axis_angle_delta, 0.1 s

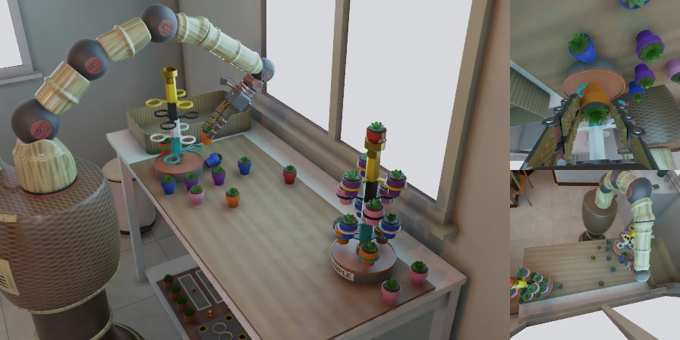R 589 -141 163, -53 44 -73, -67 -75 3, 47. Base. Camera -667 -1322 992, 68 53 -50, 61 -79 -2

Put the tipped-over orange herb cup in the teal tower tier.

position: 0.1 1.1 -0.1; rotation: 0.72 0.34 -0.61 2.3; gripper: 4.4
base: 0.0 0.0 0.0
